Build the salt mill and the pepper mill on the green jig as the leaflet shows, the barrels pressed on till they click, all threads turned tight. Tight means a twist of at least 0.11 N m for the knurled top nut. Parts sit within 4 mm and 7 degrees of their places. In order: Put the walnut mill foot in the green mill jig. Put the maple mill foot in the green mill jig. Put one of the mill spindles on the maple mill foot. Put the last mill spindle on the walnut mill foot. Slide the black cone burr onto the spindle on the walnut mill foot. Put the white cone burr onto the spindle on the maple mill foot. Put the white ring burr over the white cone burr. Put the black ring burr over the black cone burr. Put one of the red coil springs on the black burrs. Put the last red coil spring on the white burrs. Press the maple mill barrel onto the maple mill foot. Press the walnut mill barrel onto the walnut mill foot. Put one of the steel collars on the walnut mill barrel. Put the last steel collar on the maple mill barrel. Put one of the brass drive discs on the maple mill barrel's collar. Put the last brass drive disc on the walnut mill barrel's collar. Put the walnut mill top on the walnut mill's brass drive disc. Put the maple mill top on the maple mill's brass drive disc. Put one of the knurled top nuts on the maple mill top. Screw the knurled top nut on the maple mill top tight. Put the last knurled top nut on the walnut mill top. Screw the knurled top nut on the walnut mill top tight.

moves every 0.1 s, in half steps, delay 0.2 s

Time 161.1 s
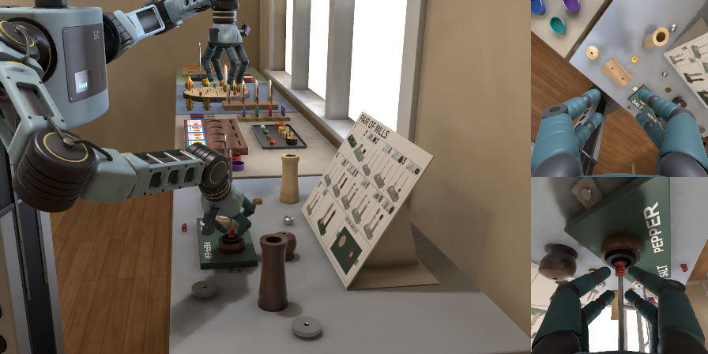C518 R484616530520577561405500531022t518481631i519519631m481516630r481484630e427558437 L474549611500600500579500439049t518532631i519467631m481468631r481532631e425514666

R492476480
R486470468r500499500
R481470451
R478474440
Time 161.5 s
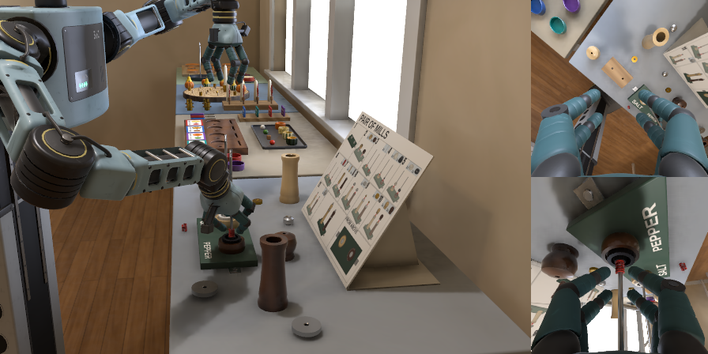C518 R484614529520577561405500531022t518481631i519519631m481519631r481482631e426556436 L474549611500600500579500439049t518532631i519467631m481468631r481532631e425513666

R481480445
R483486456
R490492473
hold
